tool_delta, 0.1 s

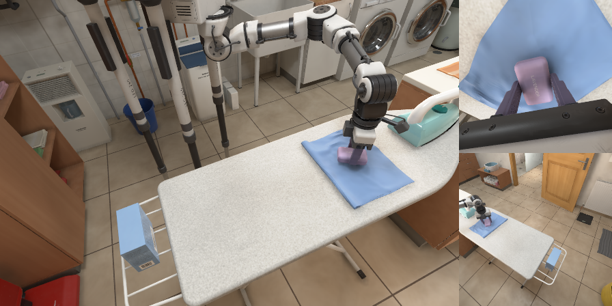R 327 556 509, 2 100 0, -26 1 -96, 52. Camera 1469, -6 71 70, 100 9 0

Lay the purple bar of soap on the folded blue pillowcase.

R500500506500500500496
